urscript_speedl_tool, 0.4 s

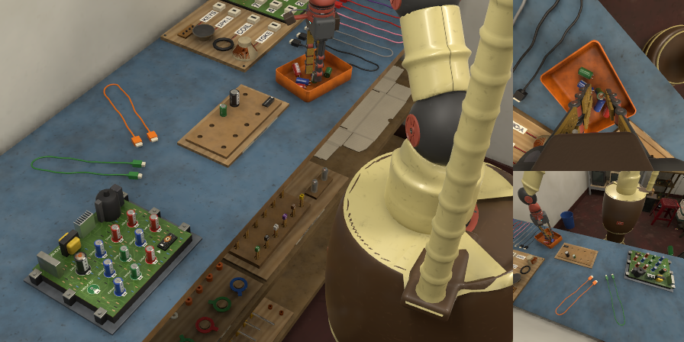R 170 1157 1607, 0 100 0, 21 0 -98, 28. Camera 1961, 1 69 73, 100 -1 0

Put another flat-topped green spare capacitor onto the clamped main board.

speedl(in_tool([-0.024, 0.009, -0.102, 0.00, 0.00, 0.02]), a=5)
rq_move(201)
